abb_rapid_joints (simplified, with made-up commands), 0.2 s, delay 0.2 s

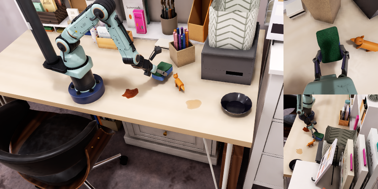R joints 90 48 7 127 -34 -3 -78, 191 -299 800, 64 -8 -77, -11 -99 0, 50. Camera -617 -797 1584, 57 44 -69, 49 -86 -15
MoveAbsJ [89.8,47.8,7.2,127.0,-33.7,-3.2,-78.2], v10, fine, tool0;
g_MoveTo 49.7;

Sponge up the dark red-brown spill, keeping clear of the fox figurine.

MoveAbsJ [89.8,47.5,7.2,127.2,-33.8,-2.9,-78.1], v10, fine, tool0;
g_MoveTo 48.1;
